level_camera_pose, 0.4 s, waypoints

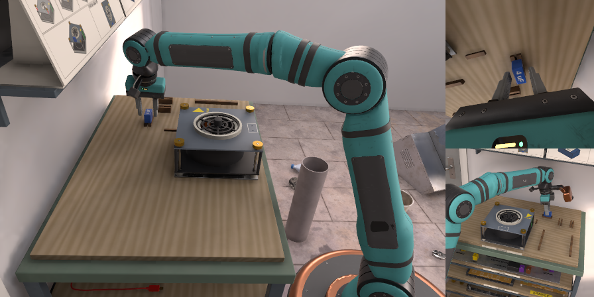R -207 505 931, -4 98 20, -100 -3 -4, 37. Camera 560, 4 56 83, 100 -7 0
R448626483496598520400497496037

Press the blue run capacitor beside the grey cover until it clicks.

R448628483499598521400500496037
